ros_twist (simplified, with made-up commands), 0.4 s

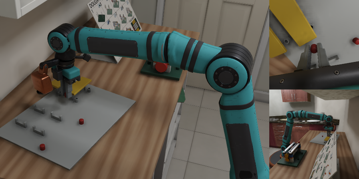R 801 91 64, 0 0 -100, -96 26 0, 15. Camera 91 934 807, 38 -74 -55, -87 -49 6

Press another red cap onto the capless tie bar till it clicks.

twist: {linear: {x: -0.079, y: -0.163, z: 0.100}, angular: {x: 0.00, y: 0.00, z: 0.00}}
gripper: {position: 0.000}
